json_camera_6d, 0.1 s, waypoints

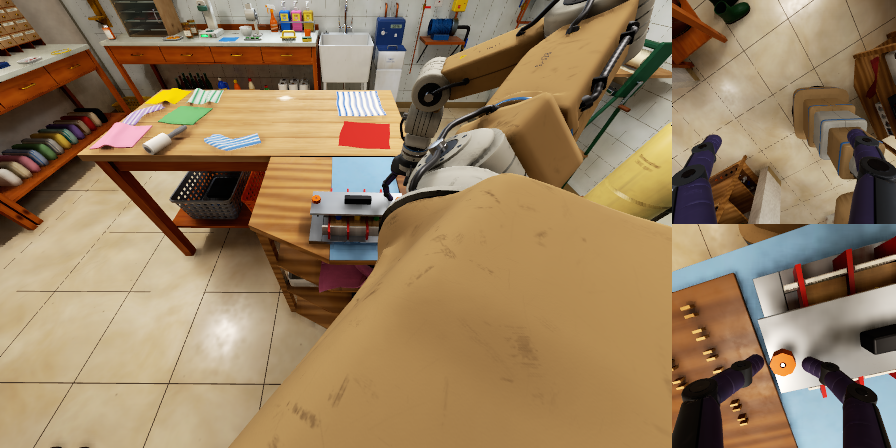R 190 -75 667, 0 64 77, -95 -24 21, 39, tips 0 -29 146, 0 26 146. L -442 306 40, 0 64 77, 50 -66 55, 126, tips 0 75 146, 0 -74 147. Base. Head -60 50. Camera 567, 0 -64 -77
{"right": {"position": [0.190, -0.075, 0.667], "rotation": [-0.320, 0.725, -0.609, -0.947, -0.245, 0.207], "gripper": 0.039, "thumb": [0.000, -0.029, 0.146], "index": [0.000, 0.026, 0.146]}, "left": {"position": [-0.442, 0.306, 0.040], "rotation": [-0.866, -0.384, 0.321, 0.501, -0.664, 0.555], "gripper": 0.126, "thumb": [0.000, 0.075, 0.146], "index": [0.000, -0.074, 0.147]}, "base": [0.000, 0.000, 0.000], "head": [-1.045, 0.874]}

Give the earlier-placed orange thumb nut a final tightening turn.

{"right": {"position": [0.190, -0.075, 0.666], "rotation": [-0.321, 0.725, -0.609, -0.947, -0.245, 0.207], "gripper": 0.046, "thumb": [0.000, -0.031, 0.146], "index": [0.000, 0.030, 0.146]}, "left": {"position": [-0.442, 0.306, 0.039], "rotation": [-0.866, -0.385, 0.320, 0.501, -0.665, 0.554], "gripper": 0.126, "thumb": [0.000, 0.075, 0.146], "index": [0.000, -0.074, 0.147]}, "base": [0.000, 0.000, 0.000], "head": [-1.030, 0.873]}
